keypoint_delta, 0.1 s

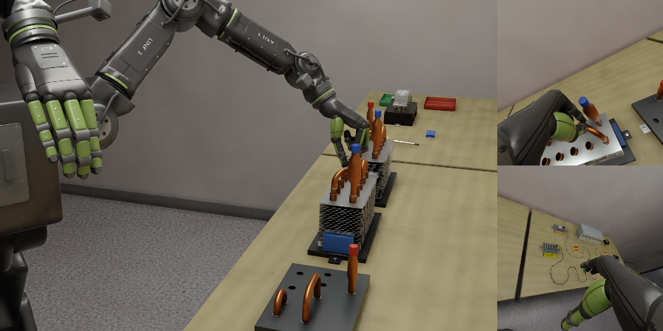R -220 230 746, 0 100 0, 59 0 -81, 96, tips 15 -12 123, 21 106 124, 4 106 125, -13 107 122, -28 104 102. L 216 410 1272, 0 98 -20, -97 5 23, 0, tips 15 -39 125, 17 -52 126, 7 -43 75, -10 -40 66, -21 -39 59. Base. Camera 610, 0 31 95, 100 0 0

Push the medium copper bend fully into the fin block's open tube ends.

R500500499500501500500501500 L498501495498500505499501507t500496500i501502499m500500500l500500500 B500500500
